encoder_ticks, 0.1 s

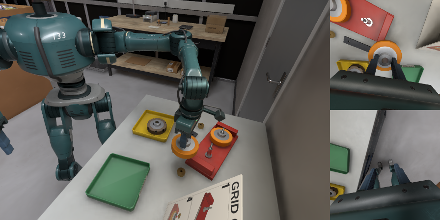R joints 115 26 -112 98 -69 78 -114, 453 -88 206, 0 -1 -100, 0 -100 1, 51. L joints 104 67 -109 83 -84 85 63, 480 449 149, -1 1 -100, 74 -67 -1, 35. Torso joints 433. Base. Camera 837 263 583, -76 22 -61, 25 97 4
3356,2341,776,3163,1262,2931,746,51,3231,2805,802,2992,1093,3012,2761,35,433,0,0,2048

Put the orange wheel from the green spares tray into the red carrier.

3356,2341,775,3163,1262,2931,746,51,3228,2829,815,2914,1089,3030,2571,0,433,0,0,2048
